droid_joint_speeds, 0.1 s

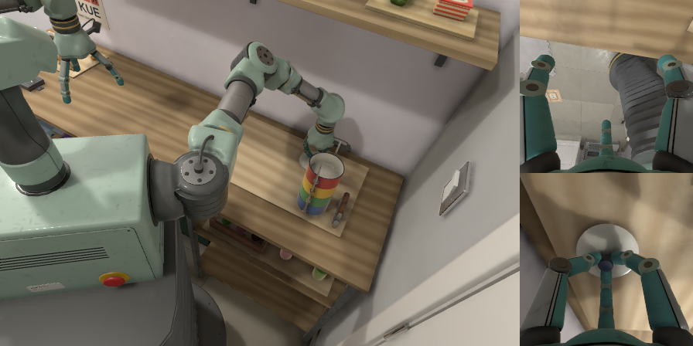R joints 97 21 121 82 64 66 -43, 392 -625 43, 6 -5 -100, -26 96 -7, 18, tips 0 -17 147, 14 8 147, -15 9 146. L joints 111 19 -96 88 -107 112 -58, 507 60 299, 0 0 -100, 0 -100 0, 142, tips 0 82 147, 71 -41 147, -71 -41 147. Torso joints 372. Base. Camera -298 -219 854, 61 -19 -77, -18 -98 10

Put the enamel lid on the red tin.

[0.12, -0.03, -0.08, 0.07, -0.10, 0.06, -0.01, 0.99, 0.000, 0.000, 0.000, 0.000, 0.000, 0.000, 0.000, 0.000, 0.000, 0.00, 0.00, 0.00, 0.01, 0.00, 0.00, 0.00, 0.00, 0.000, 0.000, 0.000, 0.000, 0.000, 0.000, 0.000, 0.000, 0.000, 0.000, 0.000, 0.000, 0.00]
